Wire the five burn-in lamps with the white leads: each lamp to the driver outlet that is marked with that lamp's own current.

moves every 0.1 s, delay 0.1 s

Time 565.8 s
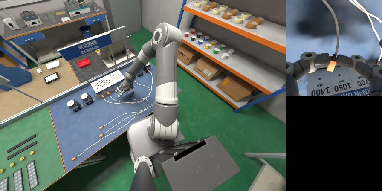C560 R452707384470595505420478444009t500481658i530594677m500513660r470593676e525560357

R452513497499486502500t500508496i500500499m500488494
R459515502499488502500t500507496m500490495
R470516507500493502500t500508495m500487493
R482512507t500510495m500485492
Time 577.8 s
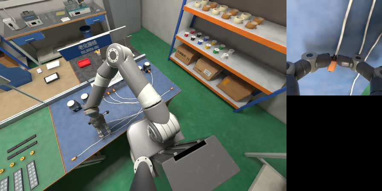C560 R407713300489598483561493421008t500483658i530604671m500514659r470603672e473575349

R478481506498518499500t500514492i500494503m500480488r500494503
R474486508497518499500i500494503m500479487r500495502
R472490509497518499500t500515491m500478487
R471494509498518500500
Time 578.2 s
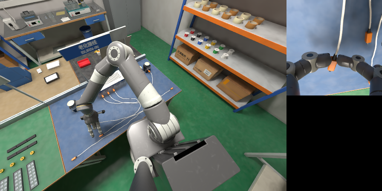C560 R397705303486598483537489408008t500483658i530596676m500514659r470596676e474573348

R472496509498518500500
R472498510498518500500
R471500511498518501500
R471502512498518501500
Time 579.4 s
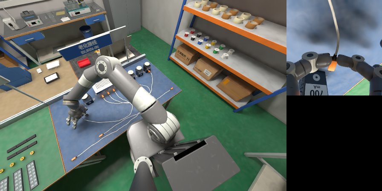C560 R359709318472595490456478413008t500483658i530595676m500514659r470595676e458585341

R479514516498517502500e489516495
R482515517500514502500e491515495
R486514514500510502500e491514495
R492509509500505501500e495509497
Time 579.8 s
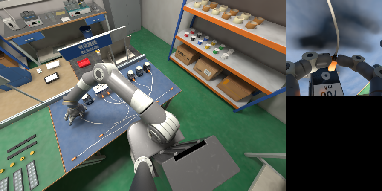C560 R350716325468595495437475426008t500483658i530595676m500514659r470595676e453592338

Re499502499
Rt500513492i500499500m500480487r500499501
R501499499501500501500t500510494i500497501m500485491r500497501
Rt500506497m500489495
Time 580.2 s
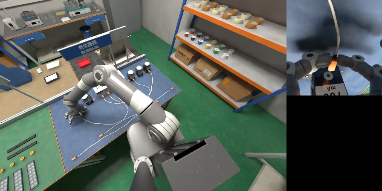C560 R349717327467594496435475428008t500483658i530594677m500514659r470595676e452595338

R500500500i500499500
R499500502i500501500r500501500
R496499505499501500500t500507496
R494499508499501499500
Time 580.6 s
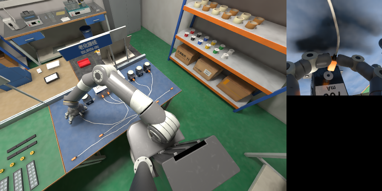C560 R349717327467594497435475428008t500483658i530593677m500514660r470593677e451594337

R495500508
R496500506
R497499506
R497500506
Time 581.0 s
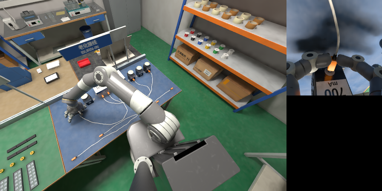C560 R346717330468595496434475429008t500483658i530594677m500514660r470594677e451597338

R496500508t500508495i500501499m500487493r500501499
R495500509t500510494m500485491
R494500510t500511494m500483490
R494499511t500512493m500481488
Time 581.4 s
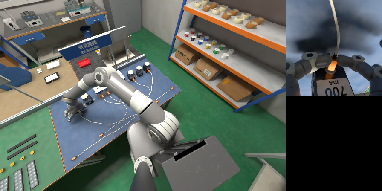C560 R345718332468595496434475429008t500483658i530594676m500514659r470594676e451599338

R495499509t500514492m500479487
Rm500478486
hold
hold
R498500504
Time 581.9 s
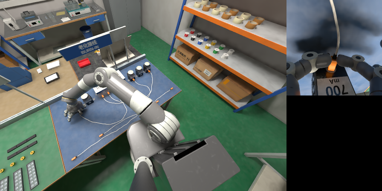C560 R345717333468595496434475429008t500483658i530595676m500514659r470595676e450600338

R500500501
R500500500
R501500500499500500500
hold
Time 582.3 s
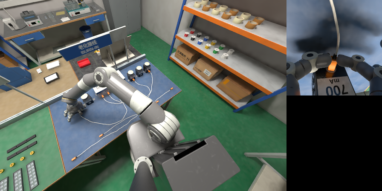C560 R345717332468595496434475429008t500483658i530595676m500514659r470595676e451599338

hold
hold
Rt500507496m500488494
Rt500501500m500499500
Rt500498500m500501500
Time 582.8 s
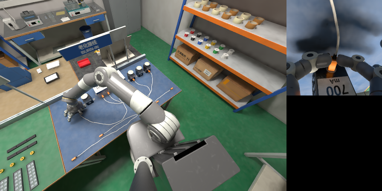C560 R345717332468595496434474429008t500483658i530595676m500514660r470595676e451599338

Rt500497500m500503500
Rt500496500m500503500
Rm500503500
hold
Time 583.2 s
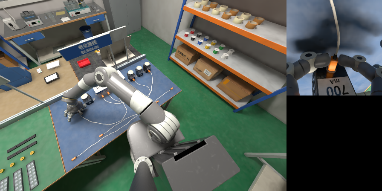C560 R345717332468595496434474429014t500480658i530595676m500517660r470595676e451599338

Ri500505497r500506498
Ri500517491r500517491
Ri500520488r500520489
Ri500517489r500520486
Ri500513491r500514489
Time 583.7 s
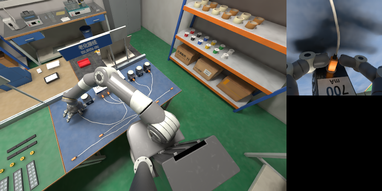C560 R345717332468595496434474429017t500479658i530608669m500519660r470609669e451599338

Rr500509492
R504494497t500492499i500507495m500508500r500506495
R511484491i500504496
R517478485501496500500
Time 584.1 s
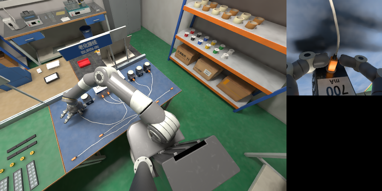C560 R346717331468595496434474429019t500478658i530622660m500520660r470623658e452598338

R519479482501489499500t500497500
R520484481501484498500
R521488481502482497500e512489508
R523490481502482498500e512490508
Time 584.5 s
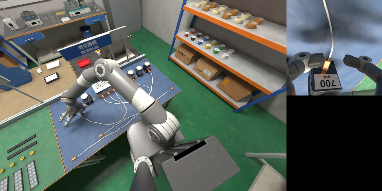C560 R354708324469595493445476420032t500471657i530624657m500527660r470624657e456587340

R524492480501482498500
R524494481501482498500
R525495482502482498500
R525496482502482499500
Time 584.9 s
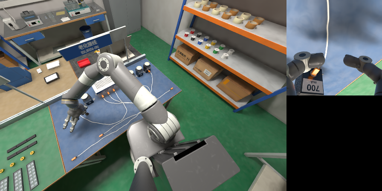C560 R364704315474596488469480407032t500471658i530624657m500527660r470624657e461582343

R525497481502482499500
R526498481502483499500
R525498482502483499500
R526499482502482499500
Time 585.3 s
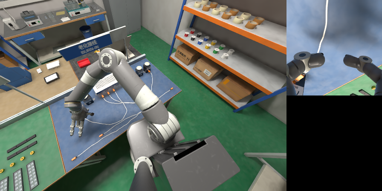C560 R376703307478597485496484401032t500471658i530624657m500527660r470624657e466577343

R526500482502482499500
R526501482502483499500
R526502482502483499500e505497502
R526502482502482500500
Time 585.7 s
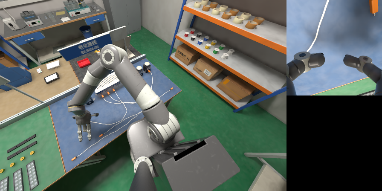C560 R388703299483597484522488403032t500471658i530624657m500527660r470624657e468573344

R526503483502482500500
R525504483502483500500
R525505483502483500500
R526507483502482501500
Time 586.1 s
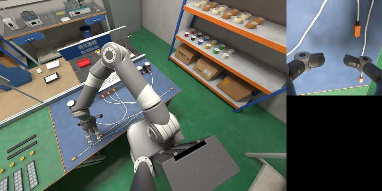C560 R399704291488598483548491413032t500471658i530624657m500527660r470624657e470571343

R526509483501482501500
R522512486501485501500
R517516489501489500500
R511514492501493500500
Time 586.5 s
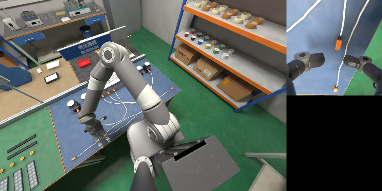C560 R410708284490598483569494428032t500471658i530624657m500527660r470624657e469570342

R506507497
R502501499
hold
hold
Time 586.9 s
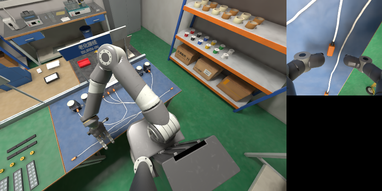C560 R413712282491598483574495433032t500471658i530624657m500527660r470624657e467571341

R499508500t500502500m500499500
R500516501t500504499i500498502m500496498r500496503e493513503
R500520501500499500500t500504500i500501500m500497500r500501500
R500519501t500501500i500500501m500499500r500500501
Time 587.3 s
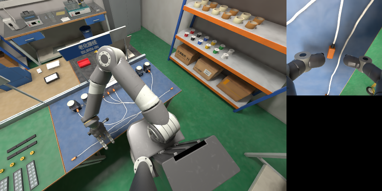C560 R413716282491598483574495432030t500472657i530624657m500526660r470624657e465574341

R500515500t500502500i500495504m500498500r500496503
R500511500t500501500i500499500m500498500r500500499
R500506500t500500499i500499500r500500499
Rt500501500i500504497r500506495
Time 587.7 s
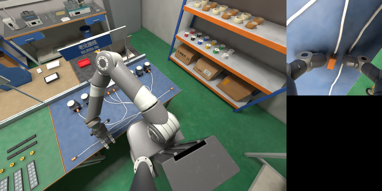C560 R413723282492598483574495433025t500475657i530621660m500523659r470619662e462579341

R500500500i500501500m500498500r500505496
Rt500501500i500496504m500497499r500501499
Rt500502501i500499500m500498501r500503497
Rt500504501i500501499m500496501
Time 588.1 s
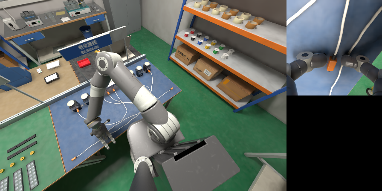C560 R413723282491598483574495433023t500475657i530623658m500521659r470622659e461579341

Rm500496501
Rt500504500m500495500
Rt500504500m500495500
Rt500504500m500495500
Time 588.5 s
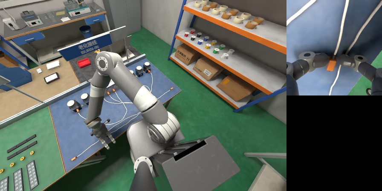C560 R413723282491598483574495433015t500479658i530625657m500517660r470624657e461579341

Rt500504500m500495501
Rt500500499m500498499r500499501
Rt500502498i500495504m500495498r500494505
Rt500503498i500493506r500493506
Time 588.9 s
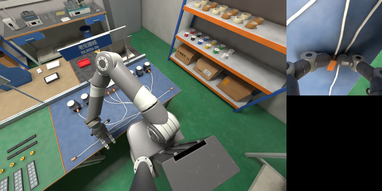C560 R413723282491598483574495433011t500481659i530625657m500515660r470624657e461579341

Ri500493506r500492506
Ri500492506r500492506
Ri500492506r500492506
Rr500492505
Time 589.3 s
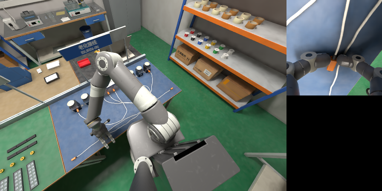C560 R413723282491598483574495433010t500481658i530615665m500514660r470615665e461579341

R500498501t500504498i500494504m500493497r500494504
R501487503500503500500t500508495i500497502m500487493
R503474506499506500500t500512493i500496502m500480489r500495503
R507469517498510499500t500509495i500493504m500486493r500492505
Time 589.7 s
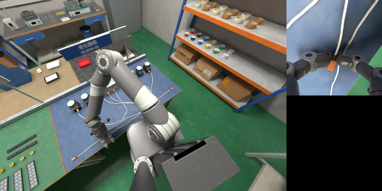C560 R413719283491598483572495431009t500482658i530609669m500513659r470608669e463577341

R511471528498515499500t500507496i500492505m500489494r500492505
R514477536498517499500t500509495i500492505m500487493r500492504
R515483540497518499500t500511494i500493503m500484491r500496502
R515488542497518499500t500512493i500497502m500482489r500497501
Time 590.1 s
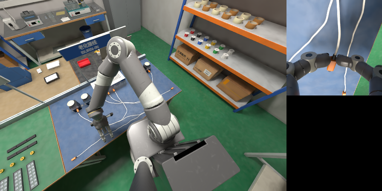C560 R418707296488598483554492416008t500482658i530601674m500513659r470598675e477566346

R516492543498517499500t500513492i500498501m500480488r500497501e539495517
R516494543498517499500t500514492i500497501m500479487e538497515
R515495543497518499500i500499500
R515497544497518500500i500499500
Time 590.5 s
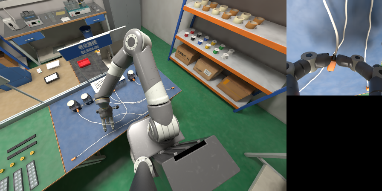C560 R425703315484597483530488405008t500482658i530596676m500513659r470595676e495563353

R515498544498517500500t500514491i500498500m500478486
R515500544498517500500
R514501544498518500500
R513502545498518500500
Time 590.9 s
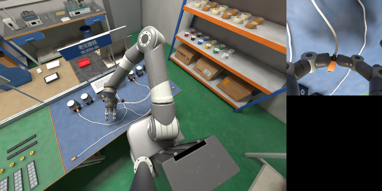C560 R431703335480597484503484401008t500482658i530594676m500513659r470595676e510563358

R513502545498517500500
R513504544498517501500
R512505545499518501500
R511506545499518501500
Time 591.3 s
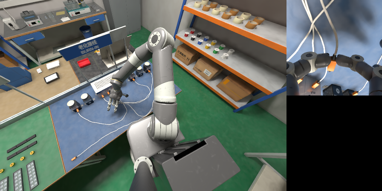C560 R437704355475596487476481405008t500482658i530594676m500513659r470595676e521566361

R510507544498517501500
R509509545498518502500
R508511545499518502500e513516508
R505513544499517501500
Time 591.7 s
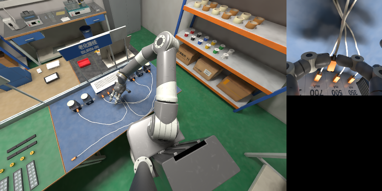C560 R441708375470595491452477416008t500482658i530594676m500513659r470595676e528571364

R502515542499516501500
R497516534500512501500
R495514525501507501500
R495508513
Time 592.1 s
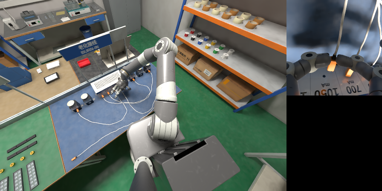C560 R441715392467594496436475428008t500482658i530594676m500513659r470595676e530580368

hold
hold
hold
R498500504499501500500
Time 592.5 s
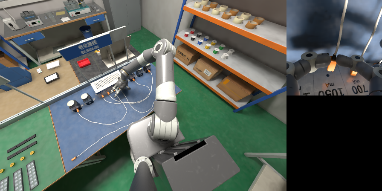C560 R440716394467594497435475428008t500482658i530594676m500513659r470595676e529583369

R495499507
R495499507
R495500506
R496500506
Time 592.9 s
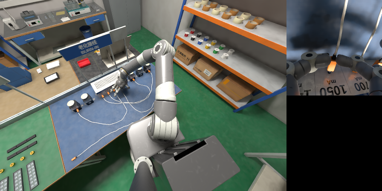C560 R438716397467594496434474429008t500482658i530594676m500513659r470595676e528584369

R496500505
R495499506
R494499507
R494499508
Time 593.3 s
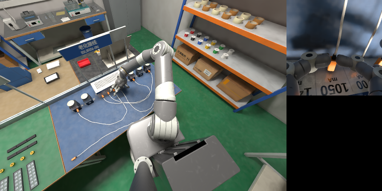C560 R437716399467594496434474429008t500482658i530594676m500513659r470595676e527586370

R493499509
R493499508
hold
hold
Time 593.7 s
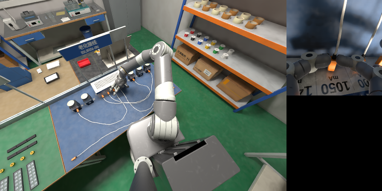C560 R436716400467594496434474430008t500482658i530594676m500513659r470595676e526587371

R498499502
R499499500
R500499499
R500499499
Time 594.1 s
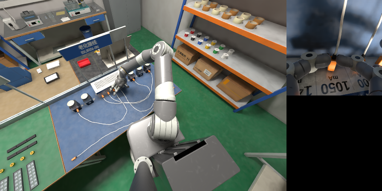C560 R436716399467594497434474429008t500482658i530594676m500513659r470595676e527586370

R500499499
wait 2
Rt500507496m500488494
Rt500500499m500499500
Rt500498500m500501500
Rt500497500m500503500
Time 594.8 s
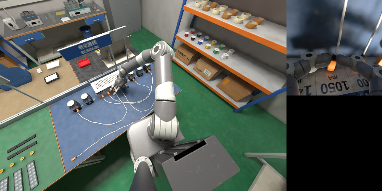C560 R436716399467594497434474429008t500481658i530594676m500513660r470595676e527586370

Rt500497500m500504500
Rt500497500i500502499m500504500r500502499
Rt500499500i500507497r500507497
Ri500515492r500518490
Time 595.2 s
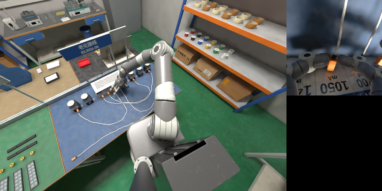C560 R436716399467594496434474429016t500478658i530594676m500517660r470595676e527586370

Rt500501500i500522488r500520488
Ri500517489r500518488
Ri500513490r500513490
Ri500507494r500509493
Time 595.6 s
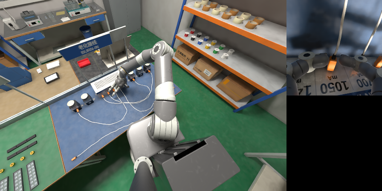C560 R436716399467594496434474429017t500478658i530616664m500519660r470615665e527586370

Ri500505496r500506495
R504495496t500493500m500508500
R512485491i500505496
R523478488500504499500i500505496
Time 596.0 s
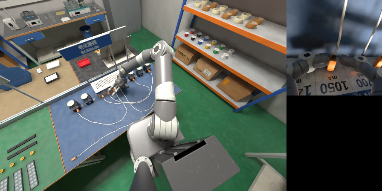C560 R437715398467594496434474429019t500478658i530620662m500520660r470624658e528585369

R535477488500511498500i500504496
R544482490501515498500
R548487493501516498500i500503498
R550491497500516498500i500503497
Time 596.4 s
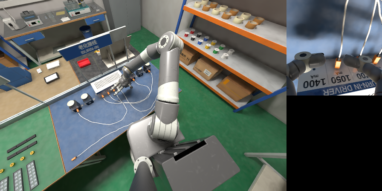C560 R451706394469595502424477439031t500472658i530622660m500526660r470624657e534569362

R550494500500516498500
R550496500500516498500
R550496501500516497500
R550497502500516497500
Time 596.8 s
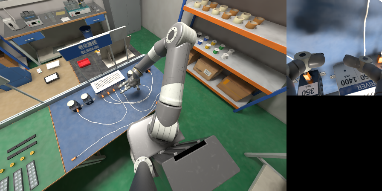C560 R473703393473596511411479460032t500471658i530624657m500526660r470624657e540557353

R549498502500516497500
R550499502500516497500
R550499503500516497500
R550500503500516497500
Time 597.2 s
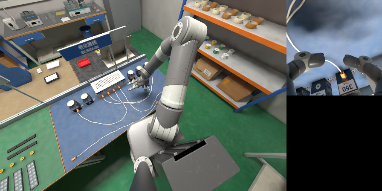C560 R496702395480596517403482484032t500471658i530625657m500526660r470624657e543549346

R550501504500516497500
R550501504500516497500
R550502504500516497500
R549502504499516498500
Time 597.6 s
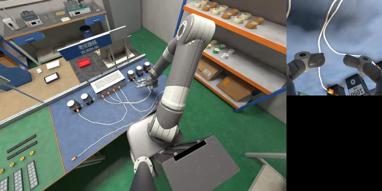C560 R519702396488597521401486508032t500471658i530625657m500526660r470624657e546547342

R550503505499516498500
R550504505499516497500
R549504505499516497500
R549505505499516497500e515506500
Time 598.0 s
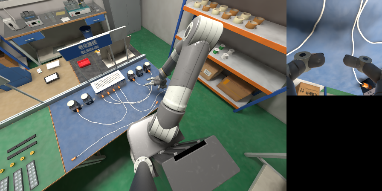C560 R541703398496598521406489533032t500471658i530625657m500526660r470624657e552547340

R550506505499516498500e517509501
R550508505499516498500e514510503
R548509506499516498500
R541511505499513498500
